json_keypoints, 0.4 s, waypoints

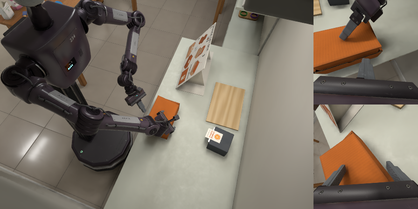R 580 71 886, -1 65 -76, 81 -44 -39, 104. L 432 59 920, 59 -24 -77, -37 -93 1, 0. Base. Camera 754 -470 1996, -21 47 -86, 92 40 -1
{"right": {"points": [580.8, -7.4, 977.4, 529.5, 98.1, 910.2, 629.9, 43.2, 862.1]}, "left": {"points": [360.4, 88.5, 1012.5, 428.0, 50.2, 920.6, 435.4, 68.8, 920.4]}, "base": [0.0, 0.0, 0.000]}

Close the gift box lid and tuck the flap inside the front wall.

{"right": {"points": [574.7, -15.1, 969.1, 517.0, 81.5, 894.5, 629.6, 42.8, 860.1]}, "left": {"points": [346.5, 90.9, 1022.8, 414.2, 52.7, 930.8, 421.6, 71.3, 930.6]}}
